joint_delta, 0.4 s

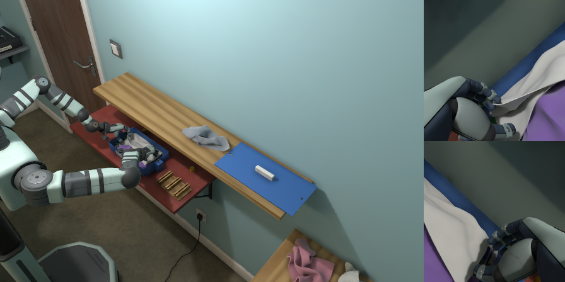R joints 81 32 70 91 18 39 -53, 605 -75 866, 23 21 -95, 97 7 25, 34, tips 13 16 104, 18 62 105, 4 63 106, -11 63 102. L joints 102 25 35 96 6 37 -29, 600 125 869, 25 -21 -95, -97 0 -25, 34, tips 13 -16 105, 18 -62 105, 3 -62 106, -10 -63 102. Torso joints 770. Base. Camera -49 -1132 2116, 53 50 -69, 69 -72 1

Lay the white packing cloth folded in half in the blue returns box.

R493505512505504504492499t500500500i500501500m500500500r500500500 L502501500504501502501499t500500500i500500500m500500500r500500500 B500500500
